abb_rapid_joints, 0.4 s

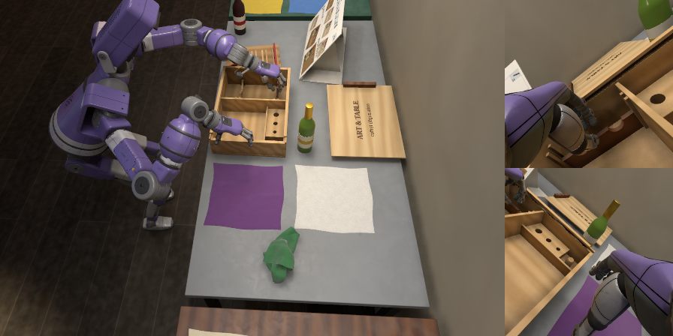R joints 93 62 -28 119 65 -98 39, 515 -290 151, 0 0 -100, 100 0 0, 96, tips 15 -12 123, 21 106 124, 4 106 125, -13 107 122. L joints 116 24 -77 81 41 -60 49, 716 31 71, 27 -3 -96, -93 23 -27, 14, tips 15 -33 124, 24 -62 126, 6 -62 125, -10 -42 62. Torso joints 292. Base. Camera 541 -1133 1202, 2 56 -83, 99 -10 -4
T_ROB_R: MoveAbsJ [92.7,62.4,-27.9,118.8,65.1,-98.2,38.5], vmax, fine, tool0;
T_ROB_R: g_MoveTo 96.0;
T_ROB_R: Set_thumb [14.9,-12.0,123.1];
T_ROB_R: Set_index [21.1,105.6,124.2];
T_ROB_R: Set_middle [3.9,106.3,125.3];
T_ROB_R: Set_ring [-12.6,106.7,121.6];
T_ROB_L: MoveAbsJ [115.5,24.2,-77.0,81.1,40.9,-60.4,49.5], vmax, fine, tool0;
T_ROB_L: g_MoveTo 13.9;
T_ROB_L: Set_thumb [14.9,-32.7,124.3];
T_ROB_L: Set_index [23.8,-61.7,125.8];
T_ROB_L: Set_middle [6.3,-61.6,125.3];
T_ROB_L: Set_ring [-10.0,-41.6,62.5];
Set_torso [292.1];
Set_base [0.0,0.0,0.0];

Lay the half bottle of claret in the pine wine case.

T_ROB_R: MoveAbsJ [92.8,62.4,-27.9,118.8,65.2,-98.3,38.5], vmax, fine, tool0;
T_ROB_L: MoveAbsJ [121.3,26.8,-75.3,85.7,46.7,-66.2,48.1], vmax, fine, tool0;
T_ROB_L: g_MoveTo 18.5;
T_ROB_L: Set_thumb [14.8,-29.7,124.3];
T_ROB_L: Set_index [23.6,-62.6,125.8];
T_ROB_L: Set_middle [6.3,-63.6,125.3];
T_ROB_L: Set_ring [-9.9,-40.6,66.1];
